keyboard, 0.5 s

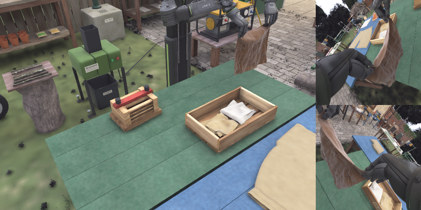R 414 560 1331, 2 100 -2, 82 -3 -57, 0, tips 14 39 105, 18 46 107, 3 37 104, -11 38 103, -24 39 92. L 594 559 1464, -1 100 -4, 8 4 100, 0, tips 15 -37 102, 20 -47 105, 4 -45 104, -11 -40 102, -23 -42 92. Base. Camera 858, -4 60 80, 100 6 0

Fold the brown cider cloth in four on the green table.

R> a14 f1 w9 e2 L> a9 f1 w13 q5
